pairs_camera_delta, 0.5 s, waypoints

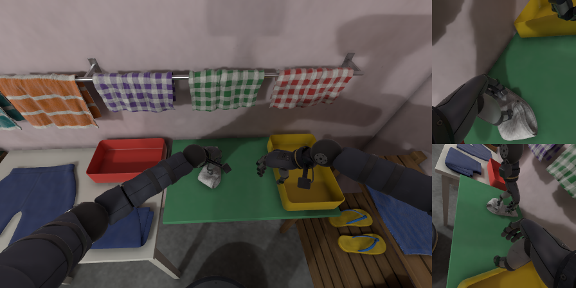R 189 116 687, 0 65 76, -84 -41 35, 47, tips 15 16 125, 21 78 125, 4 78 125, -12 78 122, -28 81 109. L -8 95 803, 0 65 76, -43 69 -58, 36, tips 15 -21 125, 21 -72 125, 4 -72 125, -13 -73 122, -28 -75 110. Base. Head 0 50. Camera 1534, 0 -64 -77

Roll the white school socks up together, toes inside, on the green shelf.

R: position x=+0 y=+0 z=+0 thumb thumb_x=+0 thumb_y=+0 thumb_z=+0 index index_x=+0 index_y=+0 index_z=+0 middle middle_x=+0 middle_y=+1 middle_z=+0 ring ring_x=+0 ring_y=+1 ring_z=+0 little little_x=+0 little_y=+0 little_z=+0 | L: position x=-1 y=-18 z=-25 rotation rx=+3.7 ry=+1.4 rz=-1.2 grip=+2 thumb thumb_x=+0 thumb_y=+1 thumb_z=+0 index index_x=+0 index_y=-1 index_z=+0 middle middle_x=+0 middle_y=-1 middle_z=+0 ring ring_x=+0 ring_y=-1 ring_z=+0 little little_x=+0 little_y=-1 little_z=+0 | base forward=+0 left=+0 turn_left=+0.0 | head pan=+0.1 tilt=+0.0
